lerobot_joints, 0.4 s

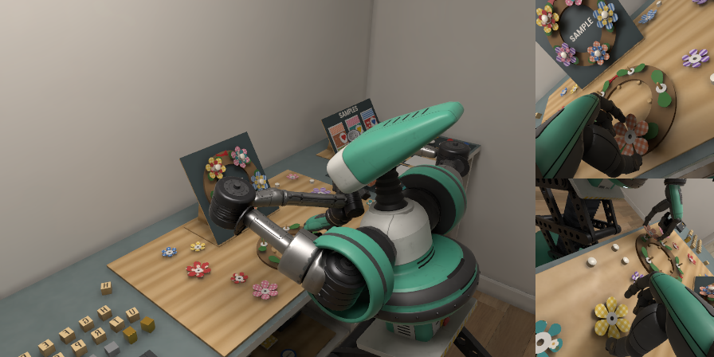R joints 110 86 -94 103 128 -92 -89, 411 -348 50, 0 0 -100, -30 95 0, 45, tips 15 6 124, 15 88 126, 7 44 74, -10 40 66, -22 39 59. L joints 124 12 -95 137 72 -98 125, 318 -46 61, 0 0 -100, -100 -2 0, 35, tips 16 -13 125, 15 -82 126, 6 -43 71, -10 -40 63, -21 -40 56. Torso joints 147. Base. Camera -290 842 829, 60 -66 -45, -75 -67 -2
{"right_j1.pos": 110.4, "right_j2.pos": 85.6, "right_j3.pos": -93.8, "right_j4.pos": 102.6, "right_j5.pos": 127.7, "right_j6.pos": -91.8, "right_j7.pos": -89.5, "right_grip.pos": 47, "right_thumb_x.pos": 15.3, "right_thumb_y.pos": 5.7, "right_thumb_z.pos": 124.3, "right_index_x.pos": 15.1, "right_index_y.pos": 88.4, "right_index_z.pos": 125.5, "right_middle_x.pos": 6.5, "right_middle_y.pos": 43.9, "right_middle_z.pos": 73.9, "right_ring_x.pos": -9.7, "right_ring_y.pos": 39.7, "right_ring_z.pos": 66.3, "right_little_x.pos": -21.7, "right_little_y.pos": 39.2, "right_little_z.pos": 59.4, "left_j1.pos": 124.1, "left_j2.pos": 12.0, "left_j3.pos": -94.5, "left_j4.pos": 136.6, "left_j5.pos": 72.4, "left_j6.pos": -97.6, "left_j7.pos": 124.9, "left_grip.pos": 36, "left_thumb_x.pos": 16.0, "left_thumb_y.pos": -12.7, "left_thumb_z.pos": 124.5, "left_index_x.pos": 15.1, "left_index_y.pos": -81.8, "left_index_z.pos": 125.7, "left_middle_x.pos": 6.3, "left_middle_y.pos": -43.2, "left_middle_z.pos": 70.6, "left_ring_x.pos": -9.8, "left_ring_y.pos": -40.2, "left_ring_z.pos": 62.9, "left_little_x.pos": -21.1, "left_little_y.pos": -39.9, "left_little_z.pos": 56.4, "t1.pos": 147.1, "forward.pos": 0.0, "left.pos": 0.0, "turn_left.pos": 0.0}

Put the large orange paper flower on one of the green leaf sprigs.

{"right_j1.pos": 108.8, "right_j2.pos": 85.4, "right_j3.pos": -94.5, "right_j4.pos": 102.5, "right_j5.pos": 127.1, "right_j6.pos": -90.4, "right_j7.pos": -91.1, "right_grip.pos": 48, "right_thumb_x.pos": 15.2, "right_thumb_y.pos": 5.4, "right_thumb_z.pos": 124.3, "right_index_x.pos": 15.2, "right_index_y.pos": 89.1, "right_index_z.pos": 125.4, "right_middle_x.pos": 6.5, "right_middle_y.pos": 43.9, "right_middle_z.pos": 74.0, "right_ring_x.pos": -9.7, "right_ring_y.pos": 40.7, "right_ring_z.pos": 66.3, "right_little_x.pos": -21.5, "right_little_y.pos": 39.2, "right_little_z.pos": 59.4, "left_j1.pos": 123.1, "left_j2.pos": 11.5, "left_j3.pos": -96.4, "left_j4.pos": 136.7, "left_j5.pos": 70.3, "left_j6.pos": -97.0, "left_j7.pos": 125.9, "left_grip.pos": 21, "left_thumb_x.pos": 15.0, "left_thumb_y.pos": -15.7, "left_thumb_z.pos": 124.5, "left_index_x.pos": 15.2, "left_index_y.pos": -79.2, "left_index_z.pos": 125.7, "left_middle_x.pos": 6.3, "left_middle_y.pos": -43.2, "left_middle_z.pos": 70.5, "left_ring_x.pos": -9.9, "left_ring_y.pos": -40.3, "left_ring_z.pos": 62.8, "left_little_x.pos": -20.7, "left_little_y.pos": -39.9, "left_little_z.pos": 56.2, "t1.pos": 147.1, "forward.pos": 0.0, "left.pos": 0.0, "turn_left.pos": 0.0}
